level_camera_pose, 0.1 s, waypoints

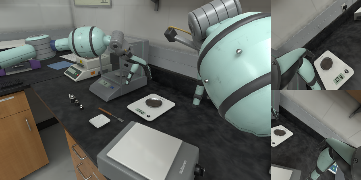R 195 212 376, 0 100 0, 72 0 69, 96, tips 15 -12 123, 21 106 124, 4 106 125, -13 107 122. L 22 317 702, 0 100 1, -82 0 -57, 96, tips 14 19 120, 22 -113 121, 4 -115 124, -13 -115 119. Camera 488, 1 47 88, 100 -1 0
R549553344500600500572500569096t500500500i500500500m500500500r500500500 L506579425500600501418500443096t500500500i500500500m500500500r500500500

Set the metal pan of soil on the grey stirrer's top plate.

L522594432500600501417501445096i500498499r500501500
